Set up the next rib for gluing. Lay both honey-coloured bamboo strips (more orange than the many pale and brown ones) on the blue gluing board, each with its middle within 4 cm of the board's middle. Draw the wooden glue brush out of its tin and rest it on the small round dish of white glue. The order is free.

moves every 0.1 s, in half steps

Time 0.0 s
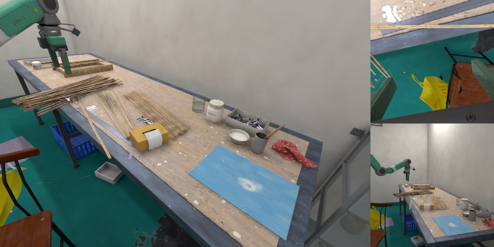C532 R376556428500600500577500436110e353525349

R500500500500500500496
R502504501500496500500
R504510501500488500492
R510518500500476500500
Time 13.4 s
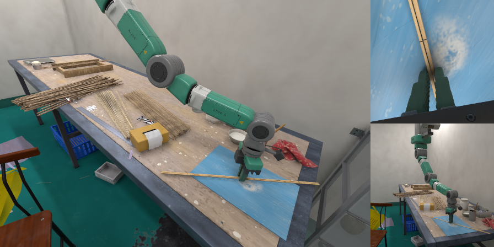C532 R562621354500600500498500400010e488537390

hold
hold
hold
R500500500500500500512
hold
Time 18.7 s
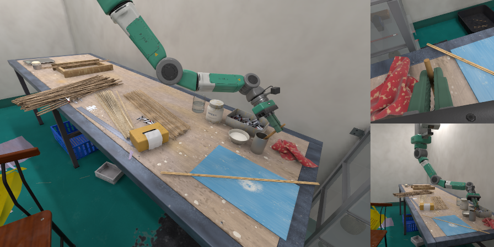C532 R604587387551555434424492435007e488544416

R510450494
R513424491
R515408487
R512404487503502500500
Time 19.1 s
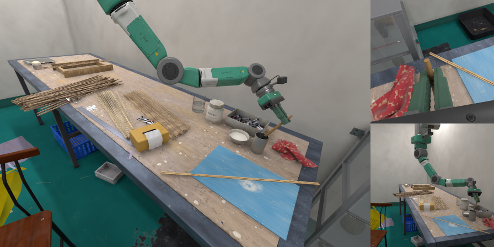C532 R606574386551556434425492435007e490543415

R508416488507506502500
R490456495518514505500
R474504504528520507500
R463534509534524508500
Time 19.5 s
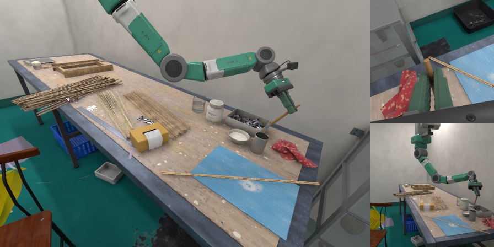C532 R605565384545564437420497440007e493540415

R461542510535526506500
R462542512536526508500
R461542513535524509500
R461540513535524509500
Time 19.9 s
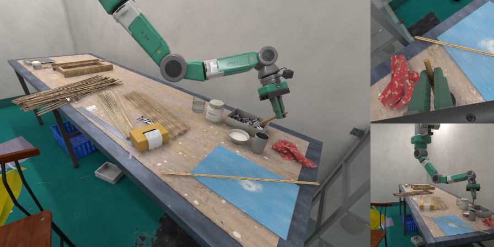C532 R597573387532579448411506455007e493540416

R461540513535524509500
R462538512536526508500
R464538513536524508500
R462538515536524508500
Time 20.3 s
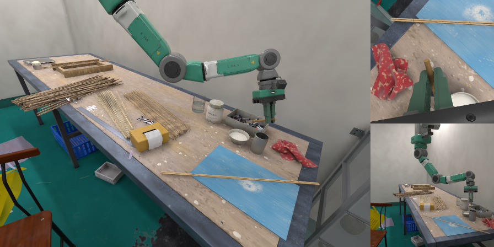C532 R590580389520591464404510472007e493540416

R462538515535524509500
R462536515535526509500
R464536516536524508500
R462536518535524506500
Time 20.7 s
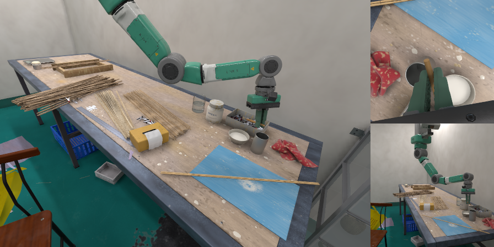C532 R583587392510598484401509490007e492541415

R464536516535524506500
R464536516535524509500
R467538514535524509500
R469554514531520508500
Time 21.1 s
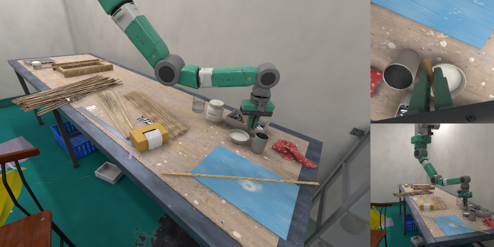C532 R576594395505600503400505506007e490543415

R475570511525518504500
R485570508
R494556502506504500500
R500532500
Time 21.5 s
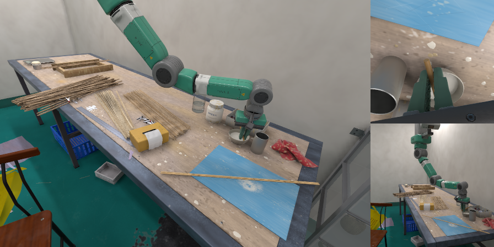C532 R572607397503599517401500516007e488544414

hold
hold
hold
R500516503
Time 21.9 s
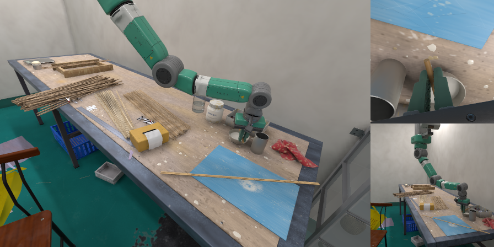C532 R572609397503599517401500516007e488544413

R498530504
R498534504
R500524500500502500500
R501512499
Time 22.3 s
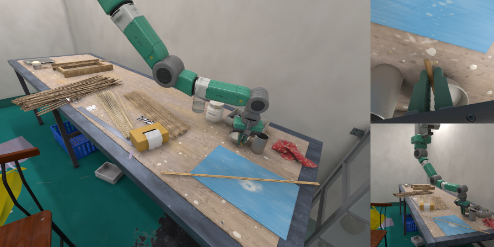C532 R572614398503599517401500516007e489544413

hold
hold
R500502500500500500523
hold
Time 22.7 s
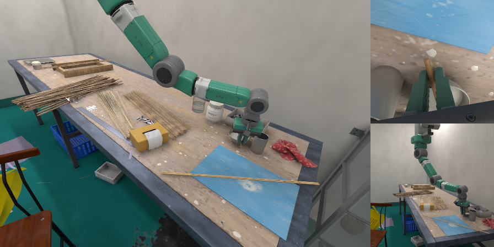C532 R572615397503598517401500517010e489543413

R500500500
hold
R500496500
R500480497
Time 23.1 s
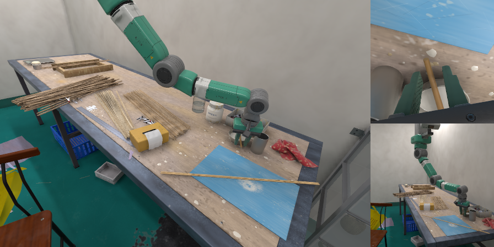C532 R572615397503598517401500517030e489543413

R499460493500500500511
R499432493
R498414494501500501523
R500404497
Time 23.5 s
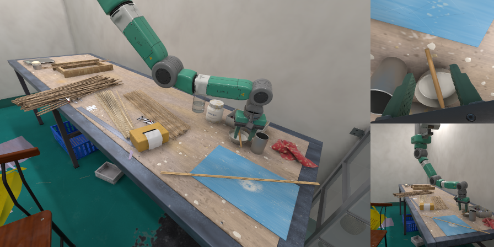C532 R572603396503598517401500517054e488544414

R500410497500500500506
R501428499
R500450500
R500472500
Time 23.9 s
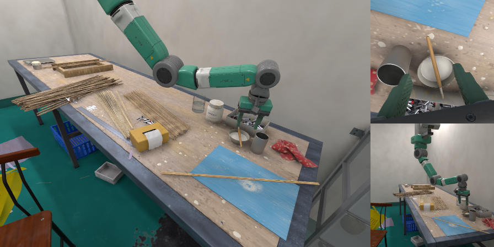C532 R572590396504598517401501517060e489544414

hold
hold
hold
hold
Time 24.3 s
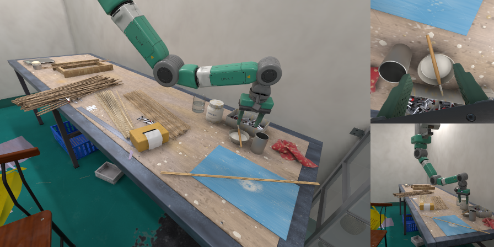C532 R572587396503598517401500517060e489543414

hold
hold
hold
hold
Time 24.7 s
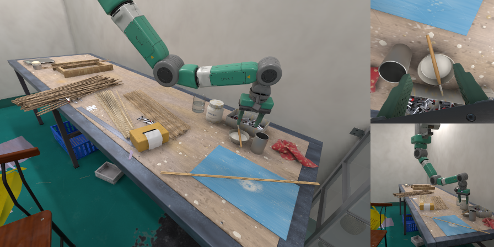C532 R572588396503598517401500517060e489543414

hold
hold
hold
hold
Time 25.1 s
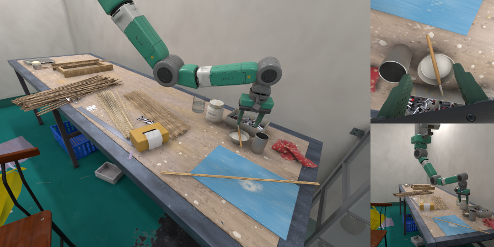C532 R572588396503598517401500517060e489543414

done
